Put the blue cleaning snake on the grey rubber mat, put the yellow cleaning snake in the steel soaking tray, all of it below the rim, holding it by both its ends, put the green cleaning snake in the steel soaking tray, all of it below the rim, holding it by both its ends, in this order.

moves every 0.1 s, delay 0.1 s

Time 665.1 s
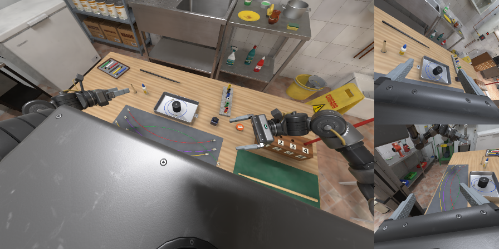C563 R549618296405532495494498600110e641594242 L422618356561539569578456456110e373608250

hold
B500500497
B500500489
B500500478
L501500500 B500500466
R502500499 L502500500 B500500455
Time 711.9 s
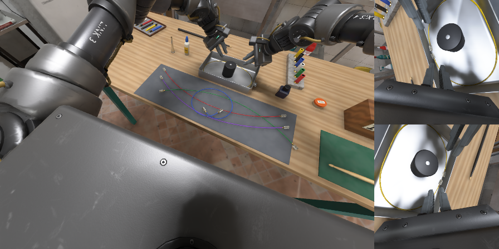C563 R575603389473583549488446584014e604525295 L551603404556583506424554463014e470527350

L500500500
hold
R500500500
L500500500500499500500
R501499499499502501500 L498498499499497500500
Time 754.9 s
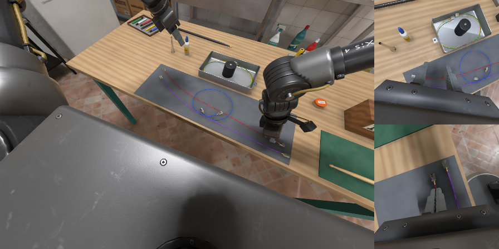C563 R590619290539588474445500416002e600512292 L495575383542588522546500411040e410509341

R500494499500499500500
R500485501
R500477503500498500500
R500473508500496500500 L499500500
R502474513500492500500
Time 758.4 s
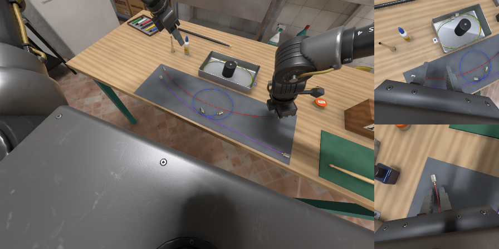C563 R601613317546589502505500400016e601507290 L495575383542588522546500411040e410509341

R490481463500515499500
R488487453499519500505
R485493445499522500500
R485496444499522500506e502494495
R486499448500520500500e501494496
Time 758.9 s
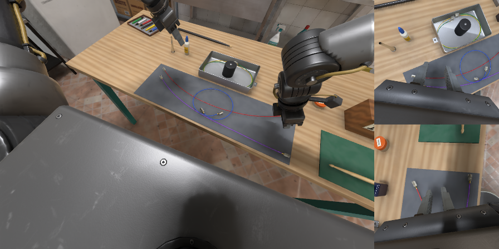C563 R596605299546588491479500402023e602500286 L495575383542588522546500411040e410509341

R488499456500517500500e502496497
R492500468499513500500
R494500480499509500500
R497500490
R499500496
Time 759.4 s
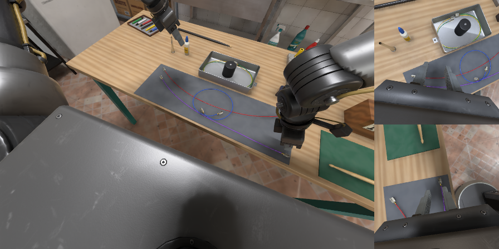C563 R591604281543588479455501411029e602499284 L495575383542588522546500411040e410509341

hold
hold
R499506499499500500497
R498512498499500501492
R497521498
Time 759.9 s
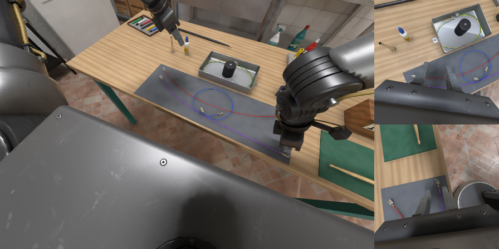C563 R591606279542588478454500411029e602499285 L495575383542588522546500411040e410509341

R498526498500500501495
R498529498
R499525498
R499518499
R499511499
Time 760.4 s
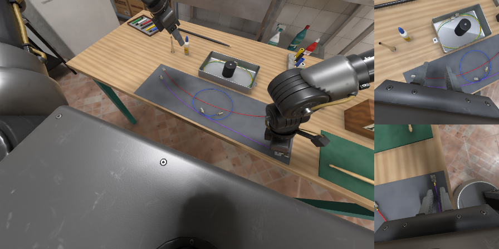C563 R590618278541588478454499411018e602511291 L495575383542588522546500411040e410509341

hold
hold
R500503500
R500503500500500501482
hold
hold
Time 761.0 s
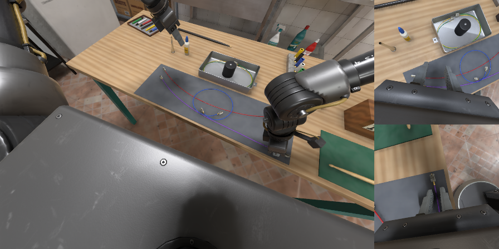C563 R590619279542588478454500411013e602513292 L495575383542588522546500411040e410509341

hold
L501499499
hold
hold
hold
R500499498
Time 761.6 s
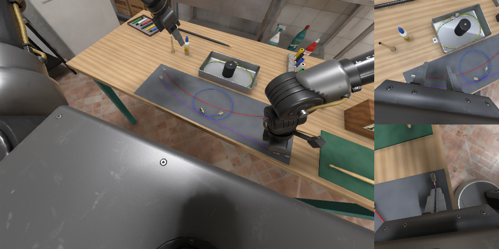C563 R590619279542588478454500411002e602513292 L495575383542588522546500411040e410509341

R500495498
R500487500
R500480504500498500500e496479492
R500475509500495499500 L499500500
R502476514500492500500
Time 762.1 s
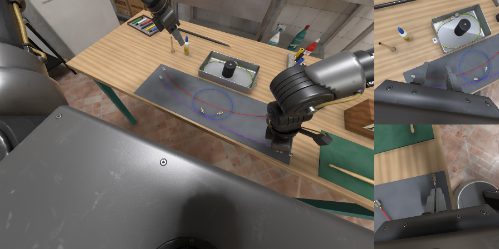C563 R589614279541589479456499410002e602509290 L495575383542588522546500411040e410509341

R505480521500488500500
R509486527500485500500
R512493531500482500500
R513499533500481500500
R513506532500481500500
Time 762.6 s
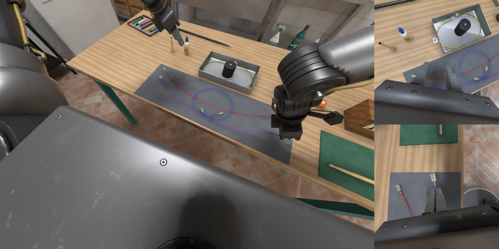C563 R593606291545589488477499403002e601501286 L495575383542588522546500411040e410509341

R513511529501482500500
R511517522501486500500e503512505
R509520516501489500500
R506521509
R503519504500497500500
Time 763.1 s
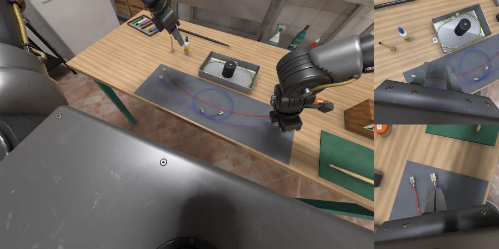C563 R598613303547589500502499400002e603506288 L495575383542588522546500411040e410509341

R501515501 L501500500
R501510500
hold
hold
R499500500 L499500499
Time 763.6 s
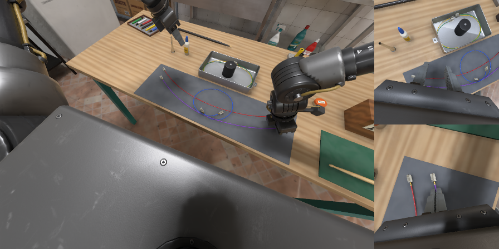C563 R599619303547588500503499400002e604511290 L495575383542588522546500411040e410509341

hold
hold
L500499500
R500500500500500500514
hold
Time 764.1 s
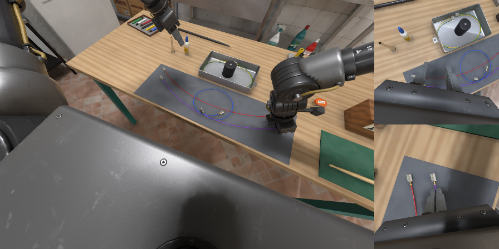C563 R599619303547588500503499400002e604511290 L494575383542588522546500411040e410509341

L500500500
hold
hold
hold
R500496500
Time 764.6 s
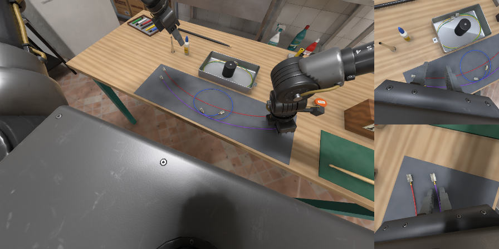C563 R599619303547588500503499400016e604511290 L495575383542588522546500411040e410509341

R501492500501500500500
R501485500
R502479500501499500505
R504469501500497500500
R507461501500495500510
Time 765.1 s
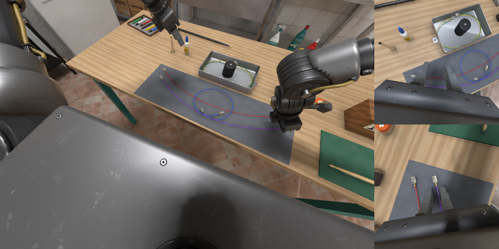C563 R599612304547588502504500400021e604507288 L495575383542588522546500411040e410509341

R510454502500493500500e508462470
R513451503501491500511e510460465
R515450503500489500500
R516451504500488500507
R515458504500489500500
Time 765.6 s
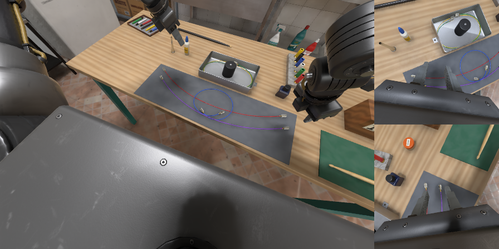C563 R605590305546589509518501402047e609490274 L495575383542588522546500411040e410509341

R512466503500491499500
R508476502500494499500 L501500500
R505484501500496500500
R503492501 L500500500
R501497501500499500503
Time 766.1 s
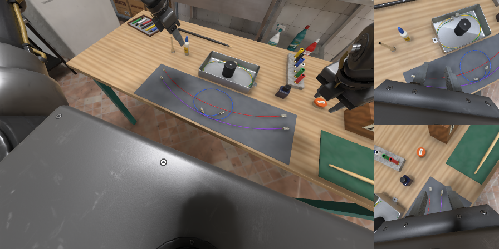C563 R609576306544588514530501405048e614482261 L495575383542588522546500411040e410509341

hold
R500500500
hold
hold
hold
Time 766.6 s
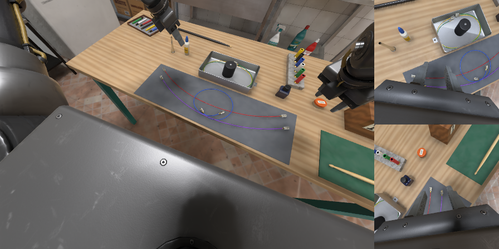C563 R610576306544588515530501405051e615482260 L495575383542588522546500411040e410509341

hold
hold
hold
hold
hold
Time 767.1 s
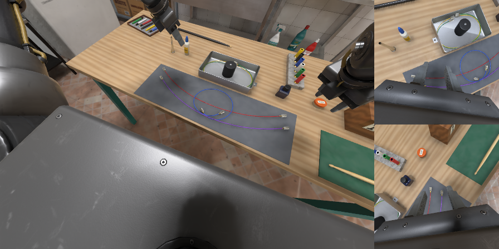C563 R610576306545588515530501405051e615482260 L495575383542588522546500411040e410509341

hold
hold
hold
hold
hold
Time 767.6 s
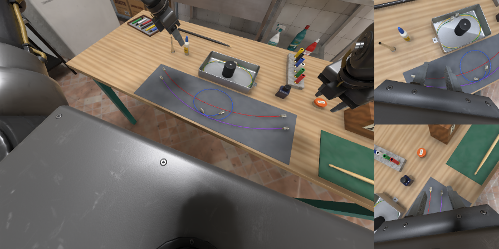C563 R610576306544588515530501405051e614482260 L495575383542588522546500411040e410509341

done
